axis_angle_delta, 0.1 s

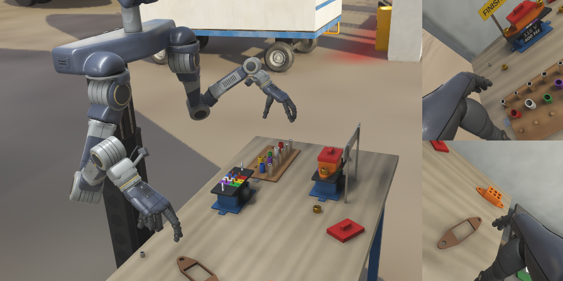R 373 -425 1008, 0 0 -100, 100 0 0, 96, tips 15 -12 123, 23 105 124, 6 106 125, -10 40 70, -21 39 63. L 374 424 1008, 0 0 -100, -100 0 0, 96, tips 15 12 123, 21 -106 124, 4 -106 125, -13 -107 122, -28 -104 102. Base. Camera 992 -1176 1668, -47 79 -40, 87 48 -7

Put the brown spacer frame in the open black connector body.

right position: 0.4 0.2 -0.6; rotation: 0.00 0.02 1.00 3.6; gripper: 7.8; thumb: 0.0 1.3 0.1; index: 0.0 -1.5 0.1; middle: 0.0 -1.2 0.0; ring: -0.1 0.0 -0.4; little: 0.0 0.1 -0.3
left position: 0.0 0.0 0.0
base: 0.0 0.0 0.0
